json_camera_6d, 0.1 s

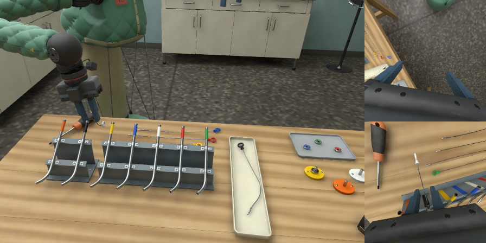R -274 -11 834, 17 86 49, 98 -12 -13, 26. L 187 -458 1058, -2 84 54, 62 -42 67, 110. Camera 568, 2 -84 -54
{"right": {"position": [-0.274, -0.011, 0.834], "rotation": [0.055, -0.501, 0.864, 0.984, -0.119, -0.132], "gripper": 0.026}, "left": {"position": [0.187, -0.458, 1.058], "rotation": [-0.786, -0.351, 0.509, 0.618, -0.416, 0.667], "gripper": 0.110}}

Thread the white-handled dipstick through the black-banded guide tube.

{"right": {"position": [-0.273, -0.009, 0.843], "rotation": [0.053, -0.280, 0.959, 0.986, -0.137, -0.095], "gripper": 0.026}, "left": {"position": [0.187, -0.458, 1.058], "rotation": [-0.786, -0.350, 0.510, 0.618, -0.415, 0.667], "gripper": 0.110}}
